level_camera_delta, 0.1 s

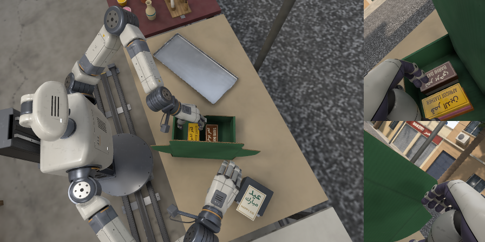R 99 745 67, 26 83 49, 38 -56 74, 64, tips 15 7 124, 21 86 126, 4 87 125, -12 87 122, -27 89 109. L -2 882 275, 1 99 -15, -100 1 -2, 62, tips 15 -8 124, 24 -85 125, 6 -85 125, -10 -40 66, -21 -39 60. Base. Camera 1029, -4 95 32, 100 4 0

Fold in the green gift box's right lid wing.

R500500500500500500501t500500500i500500500m500500500r500501500l499500500 L472451507498485499499t500500500i500500500m500500500r500499500l500500500 B500500500
